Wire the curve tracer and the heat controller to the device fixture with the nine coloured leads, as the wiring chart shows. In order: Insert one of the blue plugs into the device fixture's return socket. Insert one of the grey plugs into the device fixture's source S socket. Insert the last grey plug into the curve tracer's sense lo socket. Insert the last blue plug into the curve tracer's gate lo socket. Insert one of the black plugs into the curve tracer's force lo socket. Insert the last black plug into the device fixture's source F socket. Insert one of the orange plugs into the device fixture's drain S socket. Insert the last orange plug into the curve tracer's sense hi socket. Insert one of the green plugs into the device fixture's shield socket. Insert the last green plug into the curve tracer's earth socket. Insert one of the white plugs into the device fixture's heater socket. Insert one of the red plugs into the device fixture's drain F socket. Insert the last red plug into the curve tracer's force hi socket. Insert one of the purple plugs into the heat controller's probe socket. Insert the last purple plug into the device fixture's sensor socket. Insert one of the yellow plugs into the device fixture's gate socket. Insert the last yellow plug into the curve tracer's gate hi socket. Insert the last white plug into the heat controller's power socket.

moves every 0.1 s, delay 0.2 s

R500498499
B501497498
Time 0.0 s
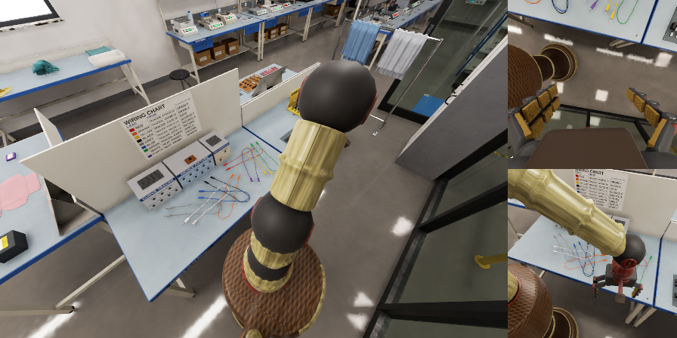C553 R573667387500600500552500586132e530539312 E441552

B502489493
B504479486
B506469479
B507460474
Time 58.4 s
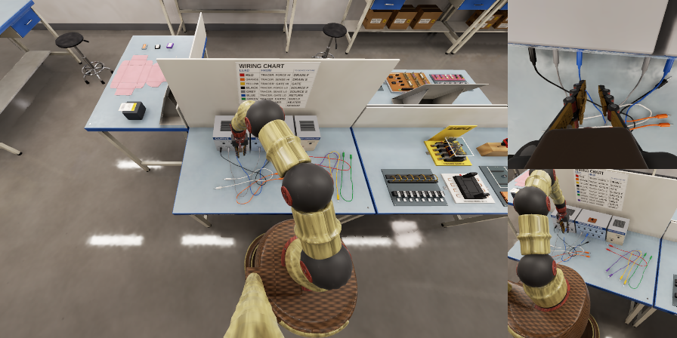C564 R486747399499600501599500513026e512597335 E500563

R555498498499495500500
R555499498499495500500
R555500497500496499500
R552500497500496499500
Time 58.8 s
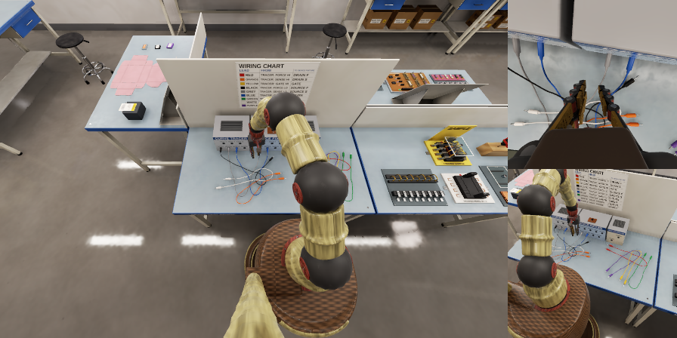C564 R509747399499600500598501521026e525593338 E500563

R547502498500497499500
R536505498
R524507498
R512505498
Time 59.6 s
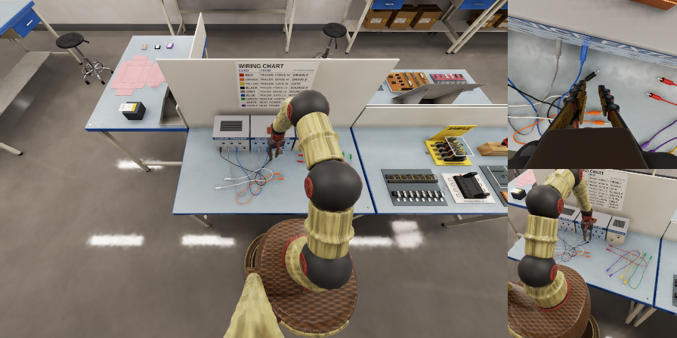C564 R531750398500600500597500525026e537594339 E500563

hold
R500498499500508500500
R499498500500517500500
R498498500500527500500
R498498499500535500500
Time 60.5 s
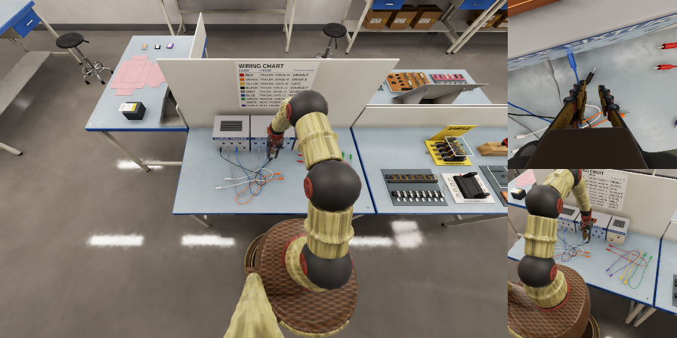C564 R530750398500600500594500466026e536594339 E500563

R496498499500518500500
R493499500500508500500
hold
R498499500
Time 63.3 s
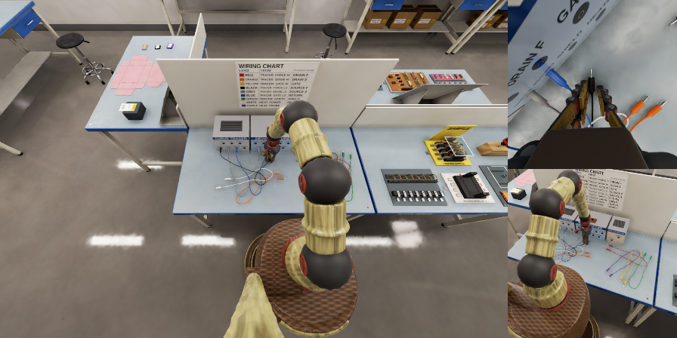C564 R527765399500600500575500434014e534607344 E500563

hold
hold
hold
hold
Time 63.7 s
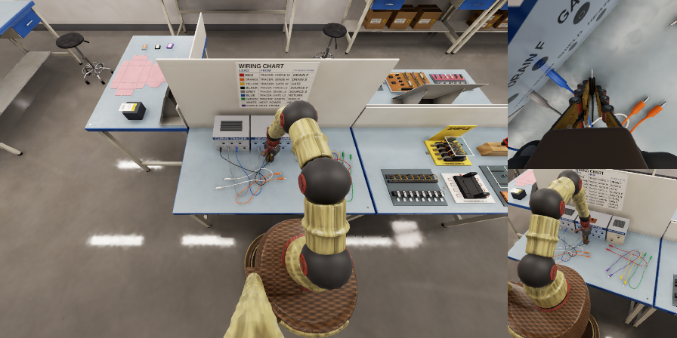C564 R527765399500600500575500434011e534607344 E500563

hold
hold
R505491494
R509481490500498500500
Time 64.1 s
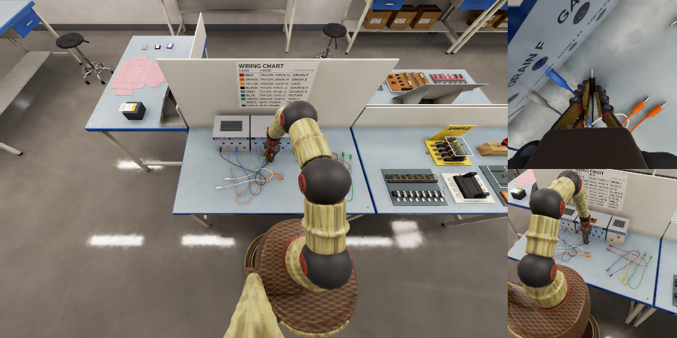C564 R527765399500600500575500434011e534607344 E500563

R508467493501490501500
R502459495500481500500
R493461496500472499500
R484468495499465499500
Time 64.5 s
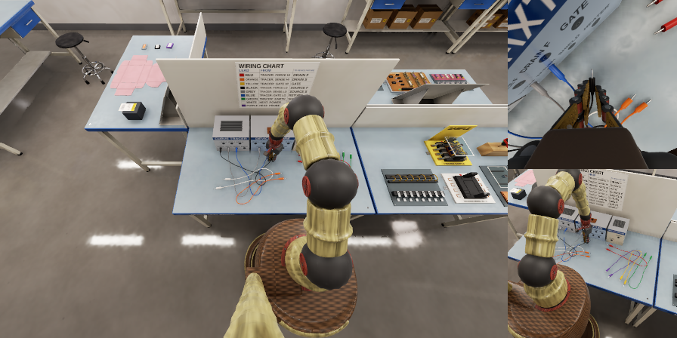C564 R529754396500600501584501446011e536595339 E500563

R476473495499462500500
R473478498500465500500
R479490510500478500500
R488503520
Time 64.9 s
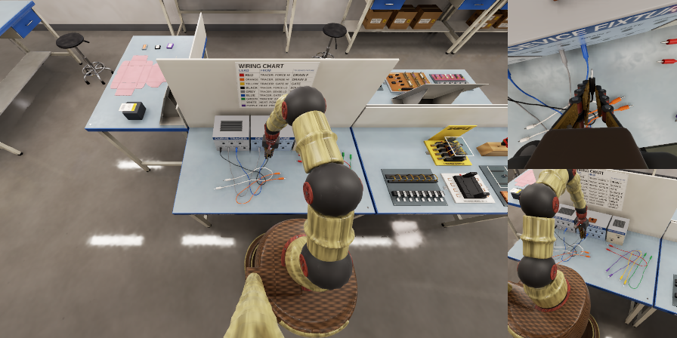C564 R520742395500600501600500495011e531587335 E500563

R495507522500499501500
R499504516
R501499508
hold
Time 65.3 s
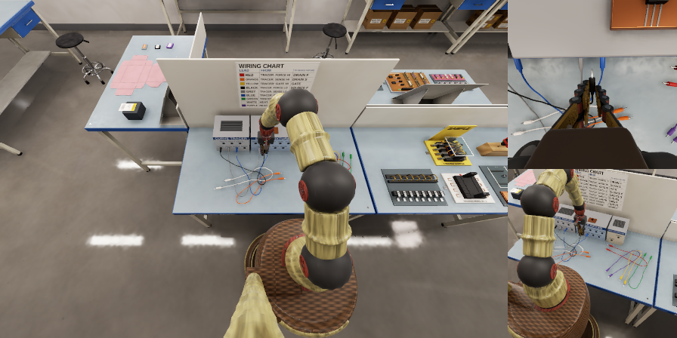C564 R517745403500600500600500503011e529592338 E500563

hold
hold
hold
R501498504
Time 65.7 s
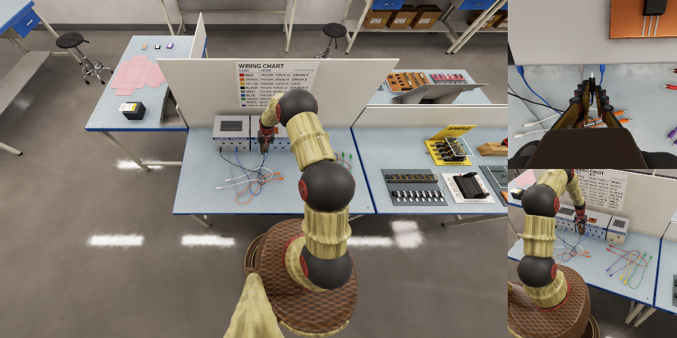C564 R516744404500600501600500502011e529592339 E500563

R500497508
R500497508
R501498506
R501497506
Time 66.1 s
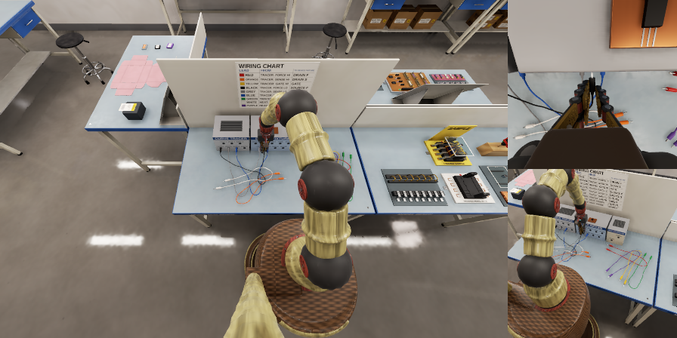C564 R516744406500600501600500502011e529594339 E500563

R501497506
hold
hold
R501498501
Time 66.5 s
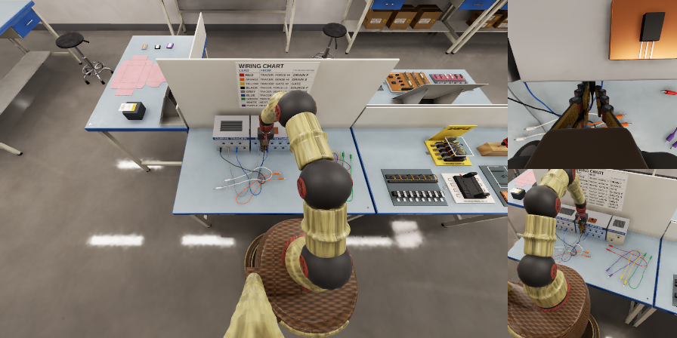C564 R516744408500600501600500502011e529595340 E500563

hold
R501498502
R501497506
R501496511
R501494514
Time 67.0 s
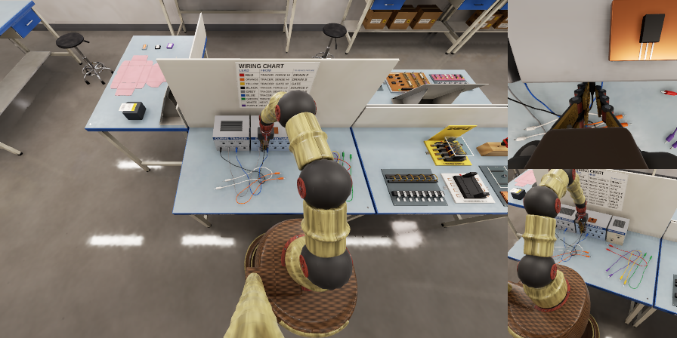C564 R516744410500600500600500502011e529595341 E500563

R501493514
R501496508
R501498500
R501499498
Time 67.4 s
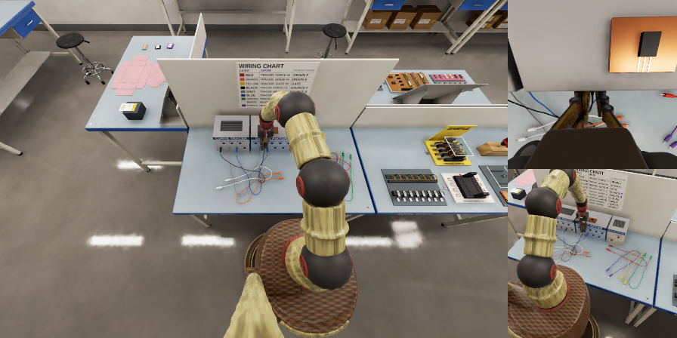C564 R517744412500600499600500502011e530597343 E500563

R501498498
hold
hold
hold
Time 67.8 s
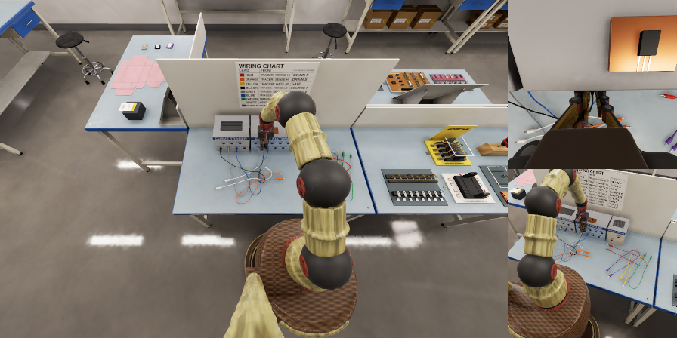C564 R516744411500600501600500502011e530596341 E500563

hold
R501497498
R501497497
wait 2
R501497497500500500515
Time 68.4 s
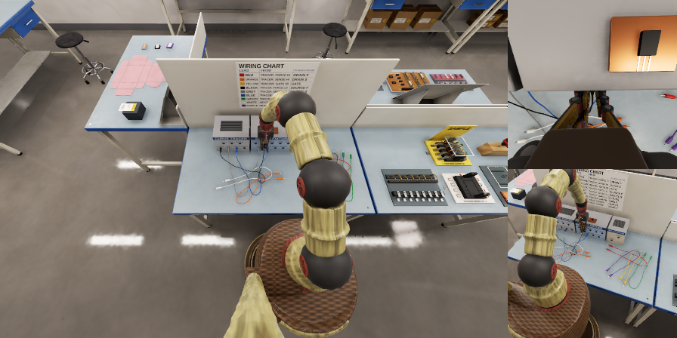C564 R516744411500600501600500502011e530596340 E500563

hold
hold
hold
hold
hold
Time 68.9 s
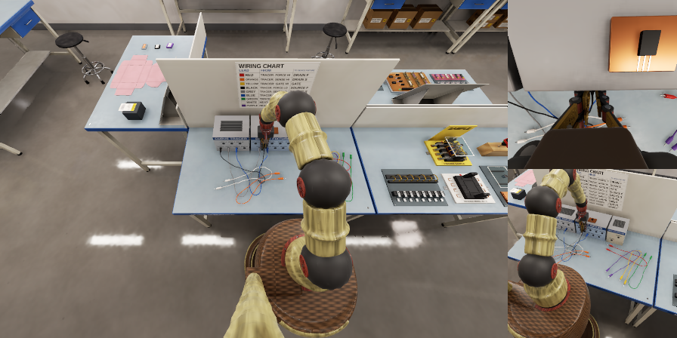C564 R516744410500600501600500502015e530595340 E500563

hold
R501499500
R501493497
R501483491
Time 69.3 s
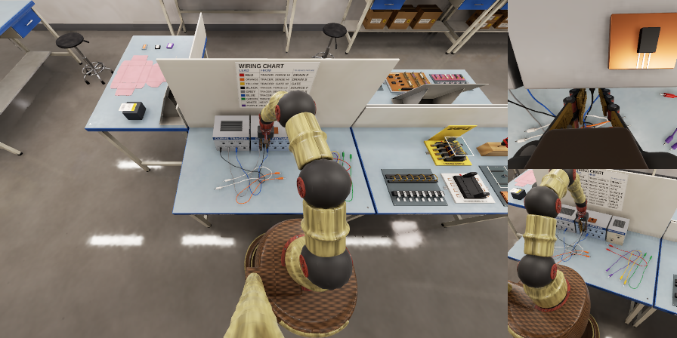C564 R516744411500600501600500502026e529596341 E500563

R502477481500503500500
R506478468500509500500
R510485463499519500500
R512494469499531500500
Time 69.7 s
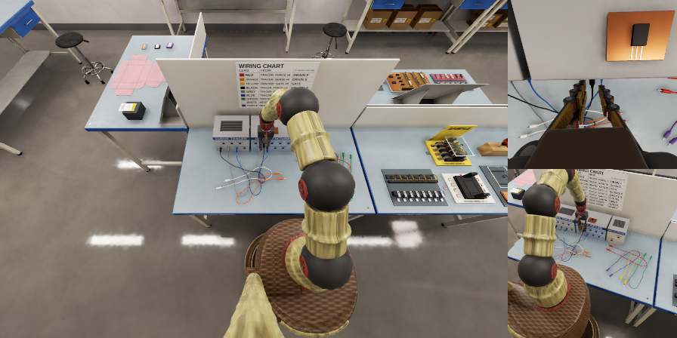C564 R517738405500600501600500499026e530586335 E500563

R514502475499539500500
R515505477499541500500
R516505477499541500500
R517505476499542501500
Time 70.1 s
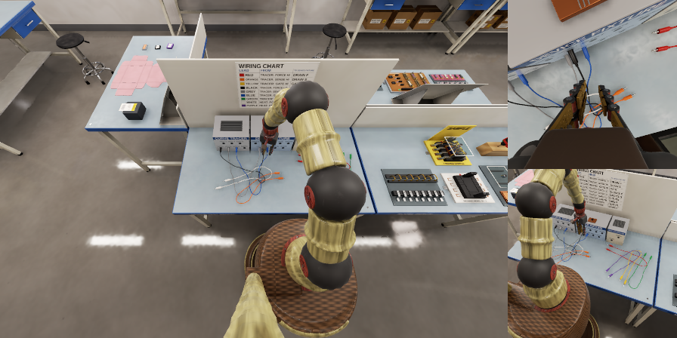C564 R522736393500600501588500453026e533581332 E500563

R517505476500542501500
R516506477500541500500
R515507477499538500500
R515509479499533500500
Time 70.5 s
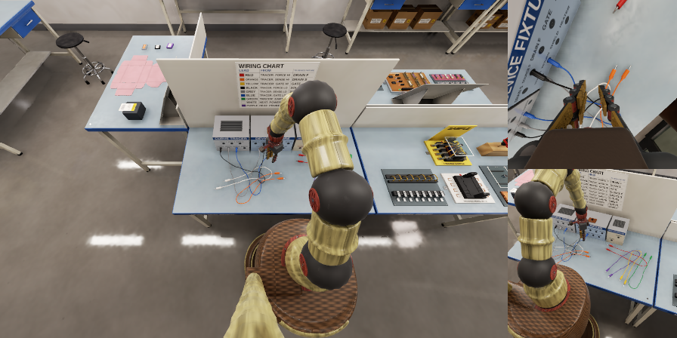C564 R528739383500600500544501410026e536579330 E500563

R513509482500523500500
R510508485500511500500
R507505491
hold
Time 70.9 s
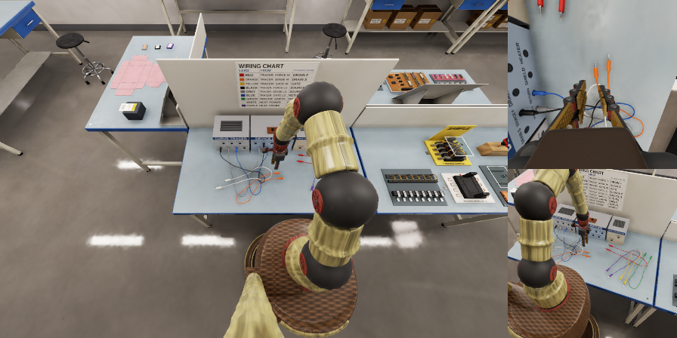C564 R534743375500600500503500400026e539580329 E500563

hold
hold
hold
hold
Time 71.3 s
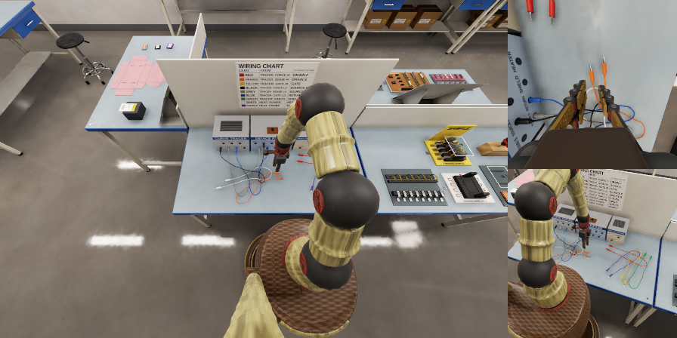C564 R535745374500600500502500400026e539581330 E500563

R501499499
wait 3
R500507498500499500495
R500517497500497500500
R500525497500495500500
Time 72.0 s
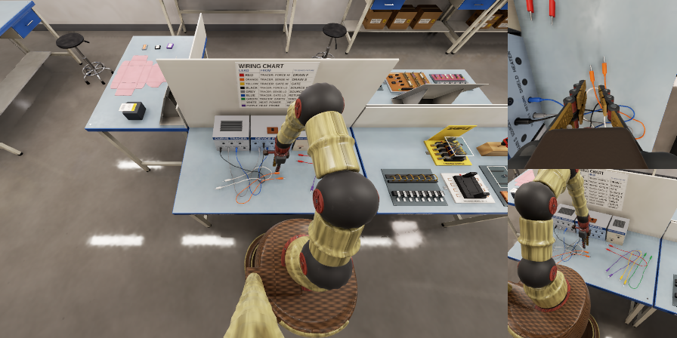C564 R535746374500600500503500400026e539582330 E500563

R500527500501494500500
R501529499501495500500
R501527499501496500500
R501521498
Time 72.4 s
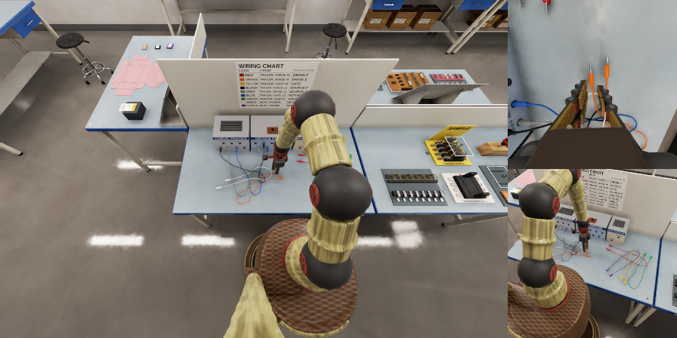C564 R535758374500600500511500401021e538592335 E500563

R501513499
R501506498
hold
hold
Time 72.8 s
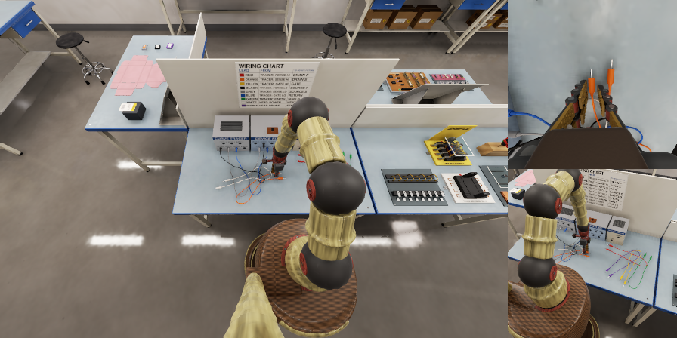C564 R535765374500600500513500401021e538598337 E500563

R501501498500500500490
R501501498500500500490
R501501498500500500490
hold
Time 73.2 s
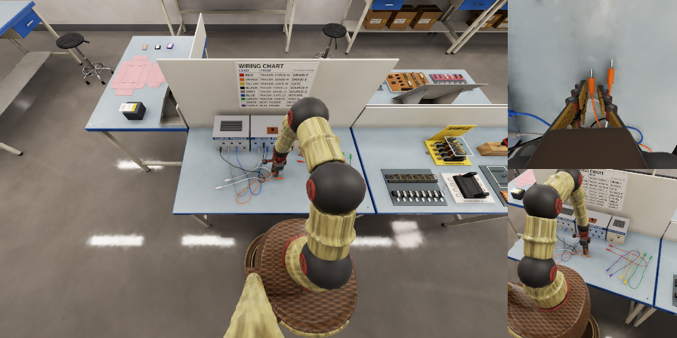C564 R535765374500600500513500401021e538598338 E500563

R501501498500500500481
hold
hold
hold
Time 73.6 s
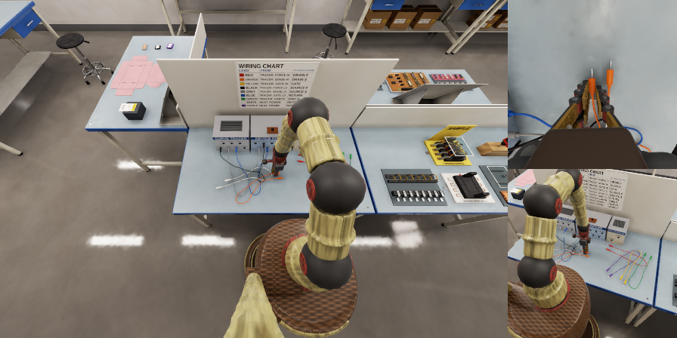C564 R535765374500600500513500401012e538598338 E500563

R501500499
hold
hold
hold
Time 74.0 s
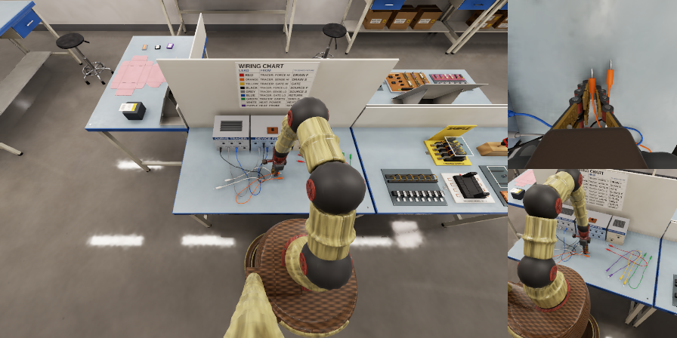C564 R535765374500600500513500401011e538598338 E500563

R501498499
R501489499
R501476499500499500500
R501461499500490500500
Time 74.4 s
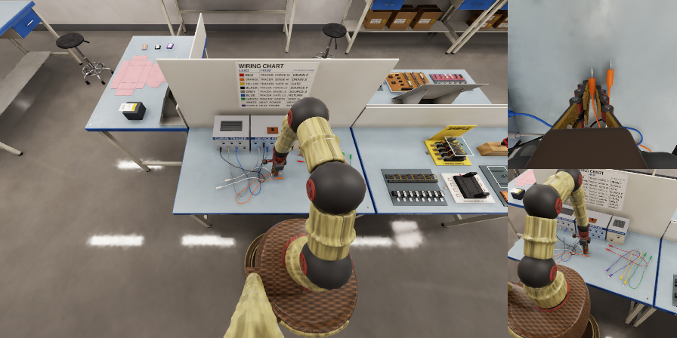C564 R535764373500600500513500401011e538597337 E500563

R500454498500480499500
R499453500501472498500
R496457502500466497500
R484468509500464497500
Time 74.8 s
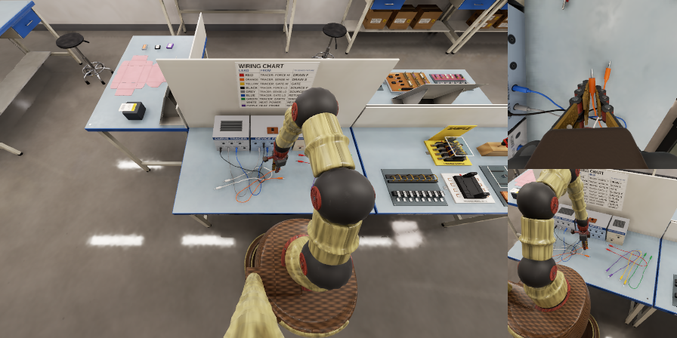C564 R534747373501600502538501407011e538582330 E500563

R471480517501464497500
R464491520502464497500
R462495520503464499500
R462497519503464500500
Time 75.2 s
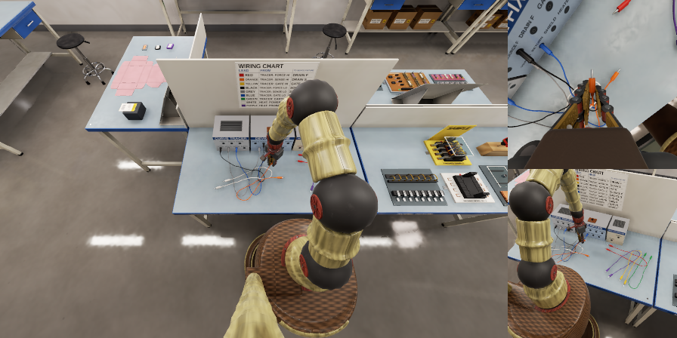C564 R523738380505600505580499440011e530577327 E500563

R463498520503465500500
R466503523503468500500
R471508526503473500500
R483513529502484501500
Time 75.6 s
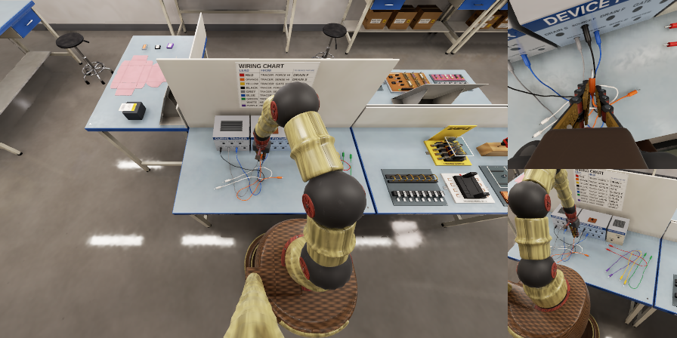C564 R508738389502599510599499488011e522580329 E500563

R495516530
R501512524
R502505516
R502499507501500500500
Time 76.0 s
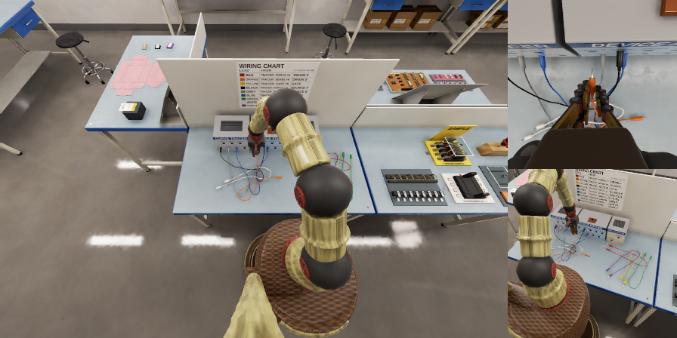C564 R503745401500599511600500502011e521590335 E500563

hold
R501498498
hold
hold
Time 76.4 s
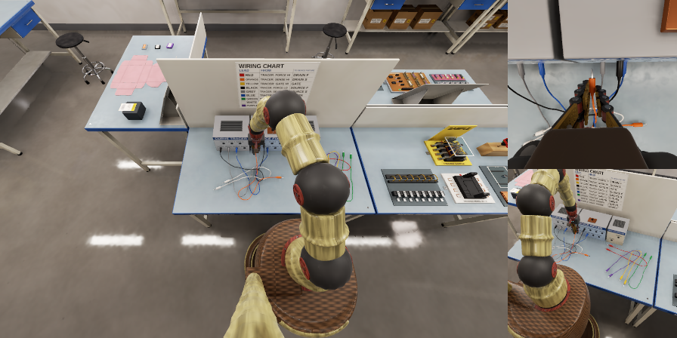C564 R503745403500599512600500502011e521591336 E500563

R501498504
R501497508
R501497509
R501498508500499500500
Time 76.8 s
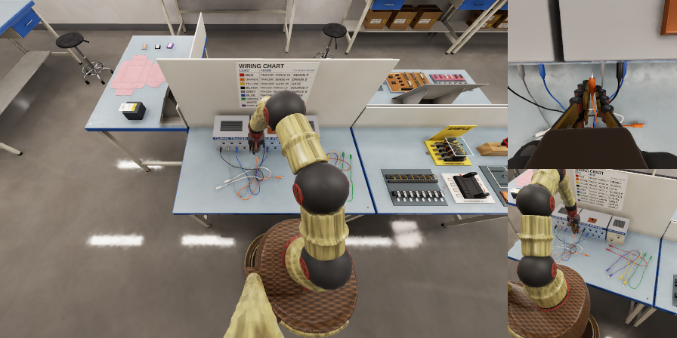C564 R503745405500599511600500502011e521592336 E500563

R501498506
R501498505
hold
hold
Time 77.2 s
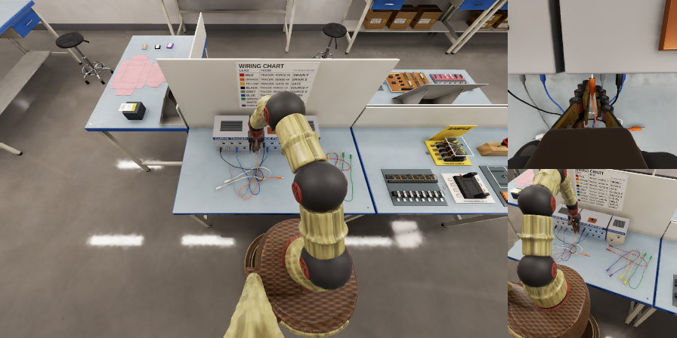C564 R503745408500599511600500503011e521593338 E500563

hold
R500497506
R500495512
R501494515
R501493514
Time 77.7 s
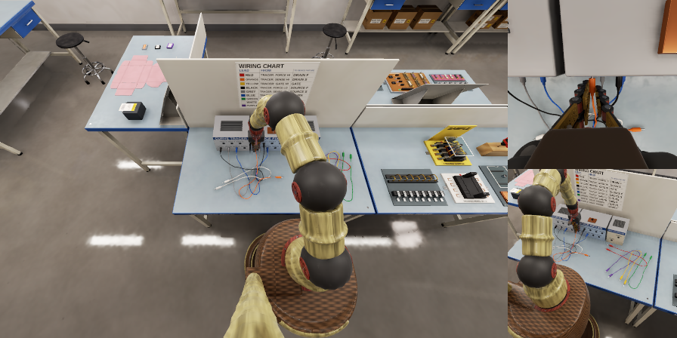C564 R503745410500599511600499503011e521595339 E500563

R500495508
R500498500
R500499498
hold
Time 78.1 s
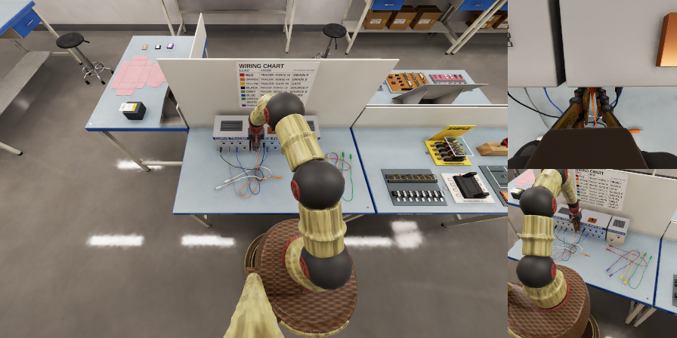C564 R503745412500600510600499503011e521595340 E500563

hold
R501498498500500501515
hold
R501498498500500500500
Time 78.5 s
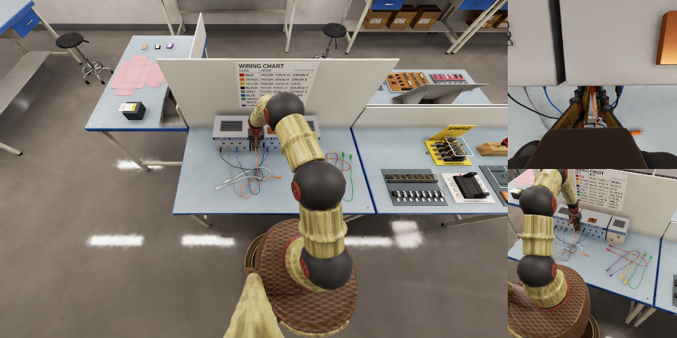C564 R503745411500599511600500503011e521595339 E500563

hold
R501498499
hold
R501493496
